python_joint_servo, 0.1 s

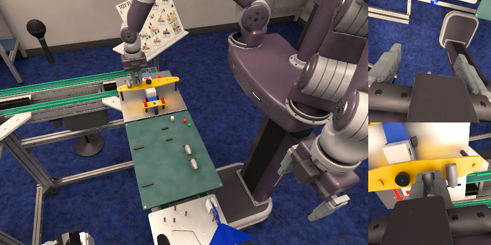R joints 16 44 23 83 -1 30 -105, 477 -309 1033, -1 0 -100, 100 0 -1, 18. L joints 48 -6 26 116 0 44 -48, 252 399 1234, 0 0 -100, 0 -100 0, 94. Torso joints 909. Base. Camera 563 522 1685, -23 -62 -75, -95 32 3
right.servo_j([0.278, 0.771, 0.402, 1.452, -0.010, 0.522, -1.836])
right.gripper.move(0.018)
left.servo_j([0.834, -0.104, 0.448, 2.026, 0.000, 0.773, -0.834])
left.gripper.move(0.094)
torso.move(0.909)
base.move(0.000, 0.000, 0.000)

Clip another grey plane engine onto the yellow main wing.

right.servo_j([0.279, 0.773, 0.407, 1.454, -0.004, 0.506, -1.843])
right.gripper.move(0.015)
